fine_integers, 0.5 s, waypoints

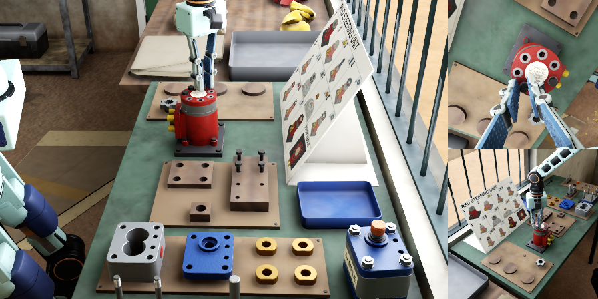R 502 73 969, 0 0 -100, -89 -46 0, 16. Base. Camera 314 -1095 1527, 16 83 -53, 98 -21 -2
50201,7256,96872,-26865,16258,104,1599,0,0,0

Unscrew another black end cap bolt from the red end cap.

50607,7800,96856,-31366,-261,60,735,-12,9,0
